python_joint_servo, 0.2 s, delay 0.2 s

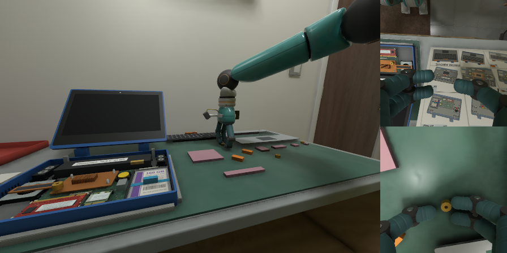R joints 111 64 -96 79 102 -73 47, 595 -265 5, 0 0 -100, 98 -18 0, 18, tips 0 -18 129, 12 17 130, -12 17 130. L joints 108 104 -52 119 118 -108 -42, 371 342 248, 0 1 -100, 1 100 1, 24, tips 0 22 129, 12 -20 131, -12 -20 130. Torso joints 400. Base. Camera 188 -24 163, 95 -25 -18, -25 -97 0
right.servo_j([1.945, 1.111, -1.674, 1.381, 1.788, -1.271, 0.825])
right.gripper.move(0.018)
right.move_thumb(0.000, -0.018, 0.129)
right.move_index(0.012, 0.017, 0.130)
right.move_middle(-0.012, 0.017, 0.130)
left.servo_j([1.893, 1.808, -0.910, 2.074, 2.068, -1.877, -0.734])
left.gripper.move(0.024)
left.move_thumb(0.000, 0.022, 0.129)
left.move_index(0.012, -0.020, 0.131)
left.move_middle(-0.012, -0.020, 0.130)
torso.move(0.400)
base.move(0.000, 0.000, 0.000)

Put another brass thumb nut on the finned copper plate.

right.servo_j([1.944, 1.110, -1.673, 1.380, 1.788, -1.270, 0.825])
right.gripper.move(0.008)
right.move_thumb(0.000, -0.013, 0.129)
right.move_index(0.012, 0.012, 0.131)
right.move_middle(-0.012, 0.012, 0.130)
left.servo_j([1.893, 1.808, -0.910, 2.074, 2.068, -1.878, -0.734])
left.move_middle(-0.012, -0.020, 0.131)
